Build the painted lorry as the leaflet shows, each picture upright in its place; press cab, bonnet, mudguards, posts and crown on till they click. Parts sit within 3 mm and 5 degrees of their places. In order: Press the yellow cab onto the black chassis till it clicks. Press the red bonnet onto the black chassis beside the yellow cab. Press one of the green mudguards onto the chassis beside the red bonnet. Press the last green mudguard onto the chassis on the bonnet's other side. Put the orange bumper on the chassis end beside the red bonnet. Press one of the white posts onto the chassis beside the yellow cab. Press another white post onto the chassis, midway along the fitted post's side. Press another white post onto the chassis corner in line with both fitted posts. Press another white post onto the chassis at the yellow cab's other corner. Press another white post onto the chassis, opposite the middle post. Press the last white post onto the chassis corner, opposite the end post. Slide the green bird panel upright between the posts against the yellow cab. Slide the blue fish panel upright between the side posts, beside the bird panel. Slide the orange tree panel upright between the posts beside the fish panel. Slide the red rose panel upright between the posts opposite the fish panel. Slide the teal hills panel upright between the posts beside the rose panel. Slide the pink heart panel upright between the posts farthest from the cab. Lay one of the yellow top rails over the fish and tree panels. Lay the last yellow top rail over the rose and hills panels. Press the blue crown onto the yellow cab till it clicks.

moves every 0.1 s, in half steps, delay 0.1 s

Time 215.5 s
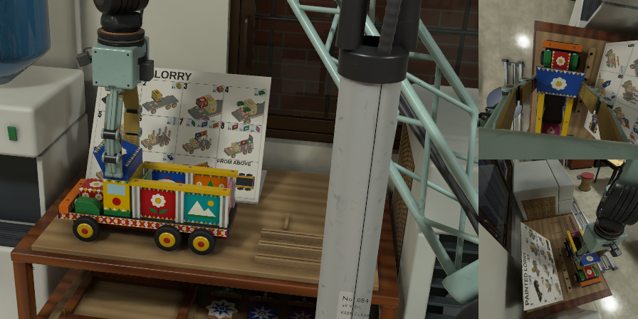C524 R446645577499600500516500599111e509507492

R500476500
R500452500
R502432498500500500539
R512418490
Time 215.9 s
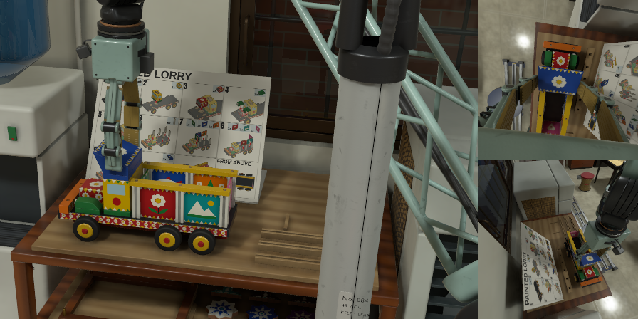C524 R446639577499600500516500599111e511505491

R523414481
R534422475
R537434473
R530452476
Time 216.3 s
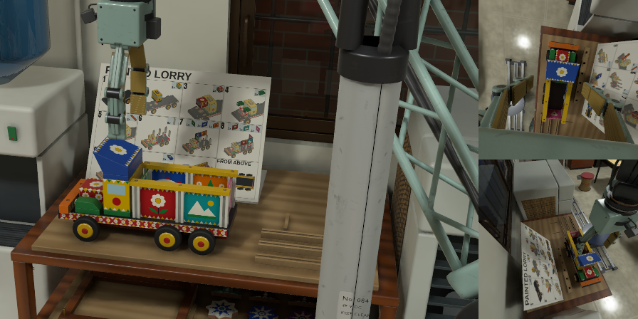C524 R450621574498600501516499599138e517495483

R521466481
R512480490
R507490495
R503496496
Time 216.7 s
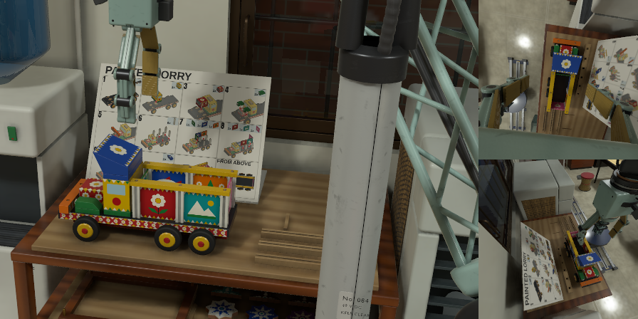C524 R456613569498600501516499599150e522489478

hold
hold
hold
hold
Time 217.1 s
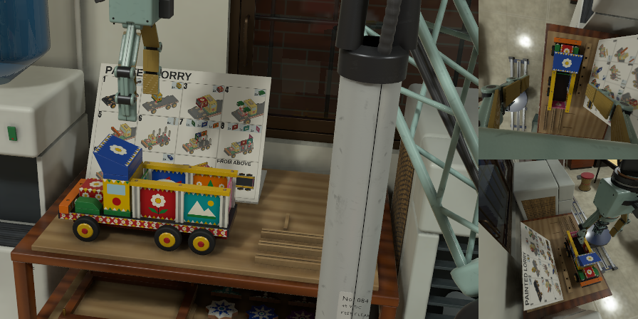C524 R456612569499600500516500599150e522489478

hold
hold
hold
hold
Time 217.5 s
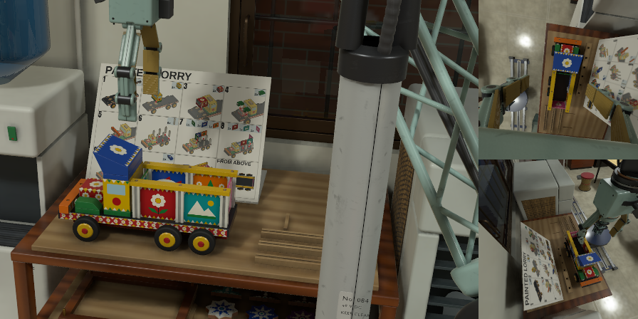C524 R456612569499600500516500599150e522489478

hold
hold
hold
hold
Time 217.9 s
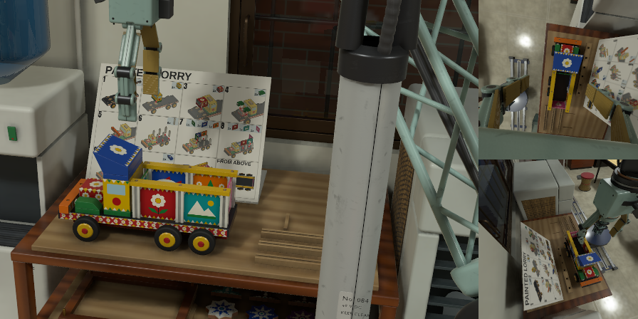C524 R456612569499600500516500599150e522489478

done
